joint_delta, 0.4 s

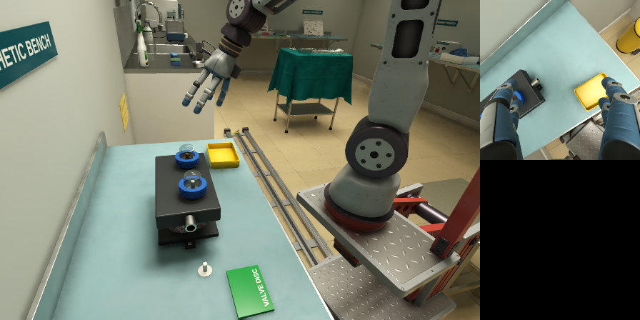R joints 57 0 124 23 37 65, 598 -354 238, 38 -17 -91, -71 -69 -17, 126, tips 18 -74 147, 18 74 147, -18 74 147, -18 -74 147. Torso joints 361. Base. Camera 851 348 490, -41 -76 -51, -89 45 6

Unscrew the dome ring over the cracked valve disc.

R433478522472472622491t500509500i500492500m500492500r500508500 B500500500
